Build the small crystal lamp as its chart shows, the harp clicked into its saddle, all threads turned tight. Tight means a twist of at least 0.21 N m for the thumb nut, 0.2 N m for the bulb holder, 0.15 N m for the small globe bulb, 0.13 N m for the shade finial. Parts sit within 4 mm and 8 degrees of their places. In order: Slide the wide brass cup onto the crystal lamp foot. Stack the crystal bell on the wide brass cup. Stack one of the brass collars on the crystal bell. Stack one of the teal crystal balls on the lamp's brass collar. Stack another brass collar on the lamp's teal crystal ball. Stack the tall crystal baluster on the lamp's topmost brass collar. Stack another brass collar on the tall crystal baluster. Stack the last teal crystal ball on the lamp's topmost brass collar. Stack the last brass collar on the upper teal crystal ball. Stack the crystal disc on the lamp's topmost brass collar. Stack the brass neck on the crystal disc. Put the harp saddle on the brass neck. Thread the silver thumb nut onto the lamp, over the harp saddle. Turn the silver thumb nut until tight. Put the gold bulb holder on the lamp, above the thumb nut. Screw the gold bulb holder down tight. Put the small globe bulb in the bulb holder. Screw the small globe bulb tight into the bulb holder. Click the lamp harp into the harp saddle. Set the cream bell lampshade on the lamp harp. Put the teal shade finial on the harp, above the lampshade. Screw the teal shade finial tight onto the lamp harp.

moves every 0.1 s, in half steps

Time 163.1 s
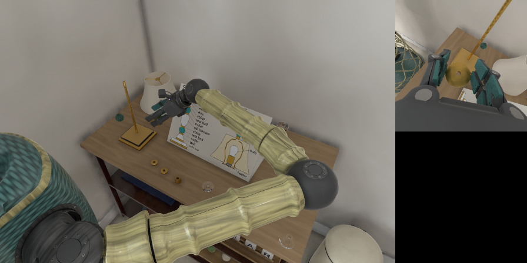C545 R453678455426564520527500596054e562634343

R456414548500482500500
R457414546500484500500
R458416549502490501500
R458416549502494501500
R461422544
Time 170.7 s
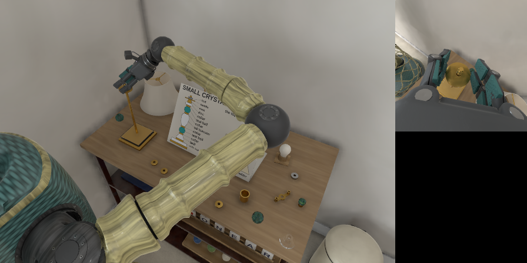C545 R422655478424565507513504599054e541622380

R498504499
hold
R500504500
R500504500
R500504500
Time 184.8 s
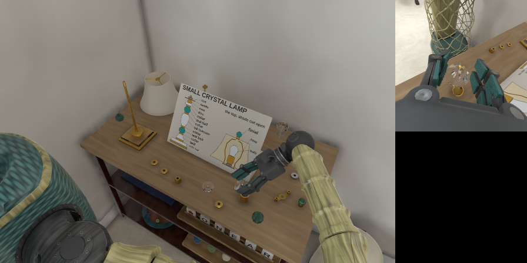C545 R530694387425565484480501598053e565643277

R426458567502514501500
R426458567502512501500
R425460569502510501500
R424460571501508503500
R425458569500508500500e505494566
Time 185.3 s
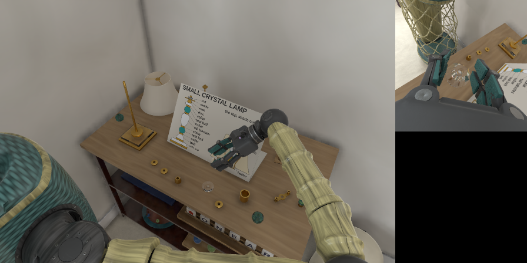C545 R512685404424565491489500599053e567640292

R425458569500508500500
R426460567502508501500
R425458569502508501500
R425458569502508501500
R425460569502508501500
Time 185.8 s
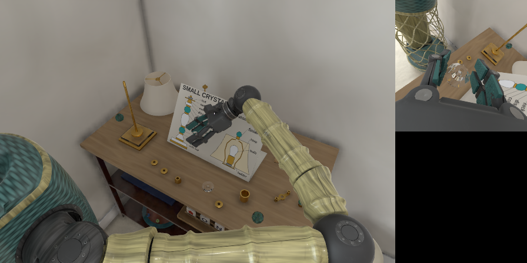C545 R492673423424565496496501600053e567636311

R425460569502508501500
R425458569500508500500
R425458569500508500500
R425460569502508501500
R425460569502508501500
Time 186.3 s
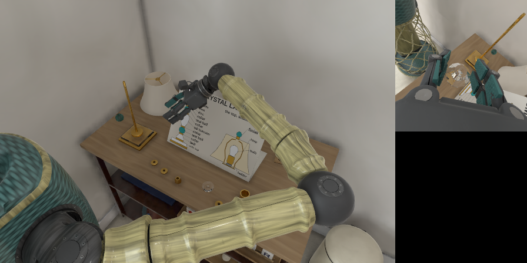C545 R470662443424565501503501600053e564629333

R425460569502508501500
R425458569502508501500
R425460569502506501500
R425458569502506501500
R425460569502508501500
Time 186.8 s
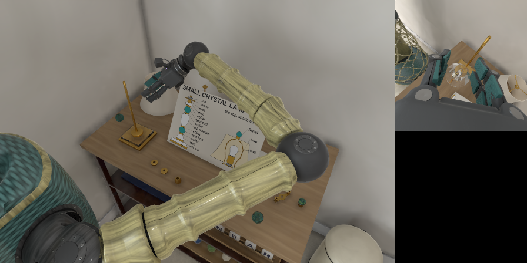C545 R450651462424565506508501600053e555621356

R429462565
R437466557502506501500
R454474543
R469482530500504500500
R484490515
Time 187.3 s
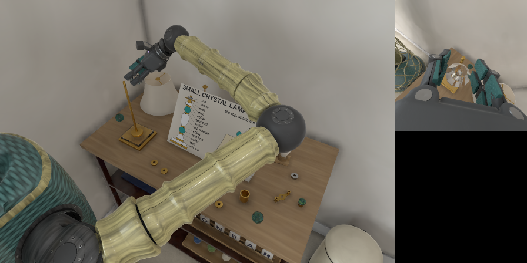C545 R436643474424565509512501599053e546615371

hold
hold
hold
R482500505
R464500506
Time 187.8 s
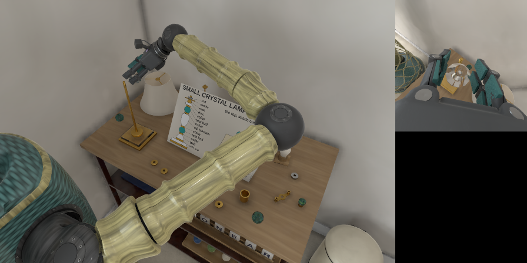C545 R434643476424565510513501599053e545614372

R453502507
R451502506502500501500
R458504505
R472508505
R486514502
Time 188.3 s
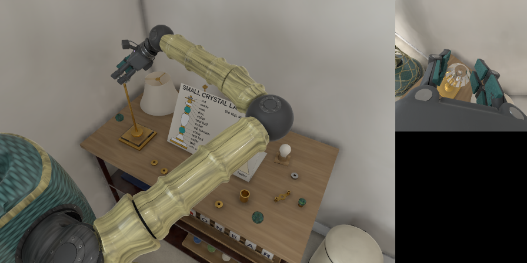C545 R422644478424564510513500599053e541613378

R496516500
R500514500
R500512500
R498508499
hold
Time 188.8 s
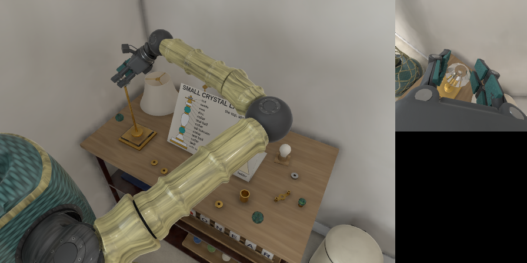C545 R422648478424564510513500599053e541615379

hold
R500522500
R500548500
R500572500
R498588499
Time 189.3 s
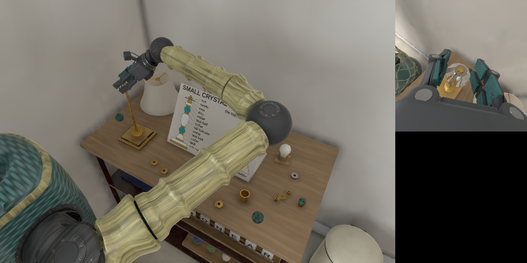C545 R422655478424564510513500599053e542620379

R498596499
R498598499e505546504
R497598501e502544505
R498598499e499544506
R498600499
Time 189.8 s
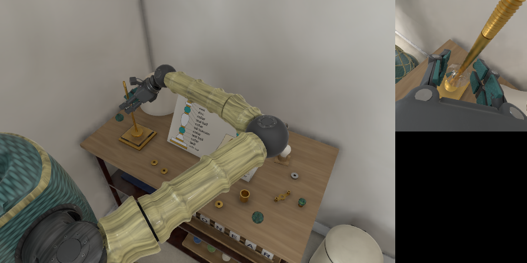C545 R422684478424564510513500599053e542634381

R497598501
R497596501
R498594499
R498580499
R497560501
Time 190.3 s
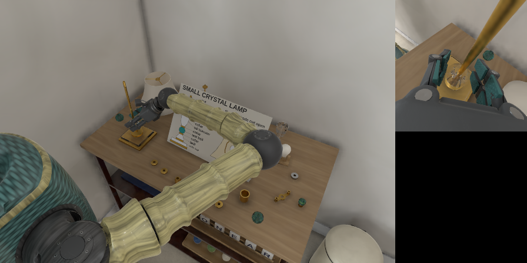C545 R422710478424564510513500599053e541649382

R497540501
R498526499
R498512499
hold
hold
R500500500
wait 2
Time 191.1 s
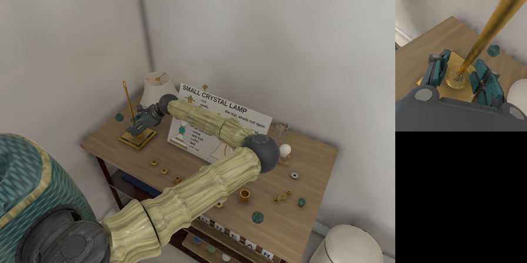C545 R422716477424564510513500599053e541652382

hold
hold
hold
hold
hold
R500500500500500500516
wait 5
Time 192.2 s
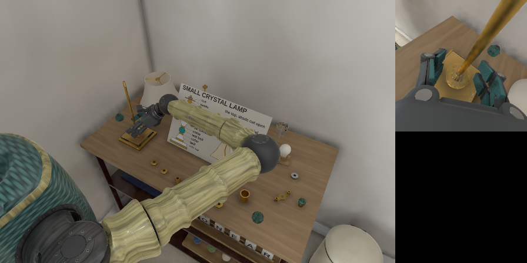C545 R422716477424564510513500599069e541652382

R521496498
R543490493500500500495
R565484477500502500500
R574482457500504500488
R570486433500506500500
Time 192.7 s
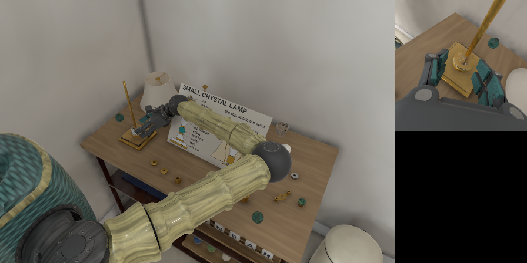C545 R435713472424564511515500599057e548651371

R558494414500506500493
R549500406
R545506402498502499496e544486403
R545510402498502499500
R542508403
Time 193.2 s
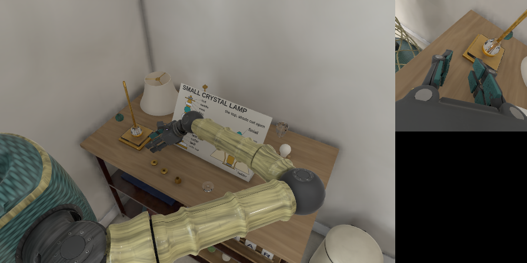C545 R448713447425564515519499598046e561648344

R540510406498502499500
R535510417498504499500
R526508437
R517508457
R509504480499500502500
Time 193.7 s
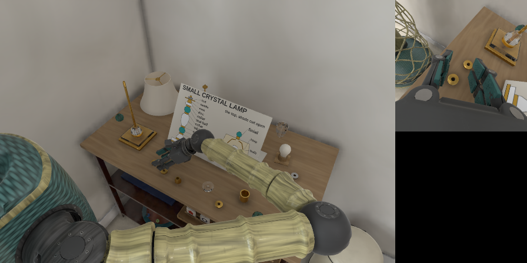C545 R457715428426565517522500598046e566648322

hold
hold
R497502501
hold
hold
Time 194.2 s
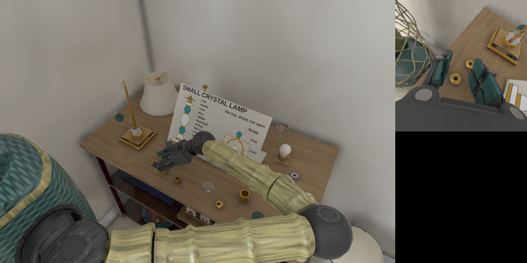C545 R457715426425564517522500598046e566648321

R500520500
R500540500
R500544500
R500536500
R498522499
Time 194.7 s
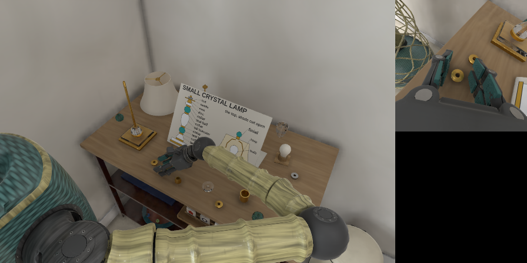C545 R457724426425564517522500598046e566652322

R498510499
hold
hold
R500500500499500497472
hold
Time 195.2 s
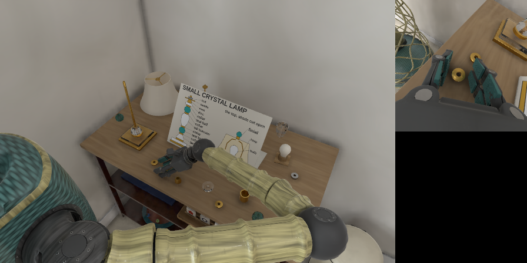C545 R457725426425564517522500598046e566652323

R499500502500500500500
hold
hold
R498500499
hold
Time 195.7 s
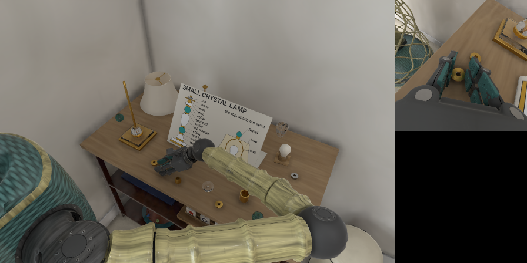C545 R457725426425565516522500598028e566652323

hold
hold
R500478500
R498452504
R492428512
R487414525500502500500
